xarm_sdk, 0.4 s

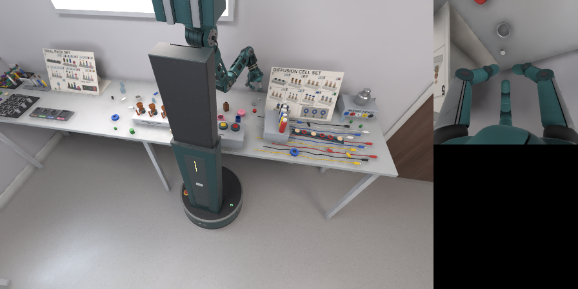R 469 -211 123, 26 -17 -95, 76 64 10, 28, tips 0 -23 152, 19 11 152, -19 11 153. Base. Camera -715 -316 986, 58 20 -79, 29 -96 -3
arm.set_servo_cartesian([469.3, -211.0, 122.7, 174.2, 17.2, 128.1])
arm.set_gripper_position(163)
arm.move_thumb(0.0, -22.5, 152.1)
arm.move_index(19.3, 11.1, 152.2)
arm.move_middle(-19.5, 11.3, 152.7)
base.move(0.0, 0.0, 0.0)

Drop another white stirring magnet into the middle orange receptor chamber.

arm.set_servo_cartesian([480.8, -229.3, 103.0, 177.0, 10.4, 126.4])
arm.set_gripper_position(161)
arm.move_thumb(0.0, -22.6, 152.1)
arm.move_index(19.3, 11.4, 152.2)
arm.move_middle(-19.5, 11.5, 152.6)
base.move(-0.1, 0.0, 0.0)
